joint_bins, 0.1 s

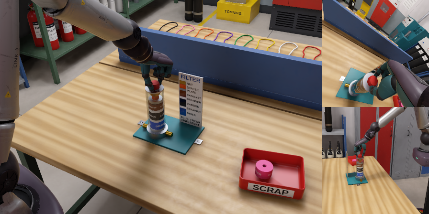R joints -18 29 -8 100 -10 16 19, 603 107 205, -1 0 -100, 100 2 -1, 13, tips 14 28 124, 16 66 125, 6 45 63, -10 42 56, -22 41 51. Torso joints 711. Base. Camera -23 -532 762, 58 57 -59, 68 -73 -5

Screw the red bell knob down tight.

105 138 106 121 125 148 167 0 128 128 128 128 128 128 128 128 128 128 128 128 128 128 128 128 128 128 128
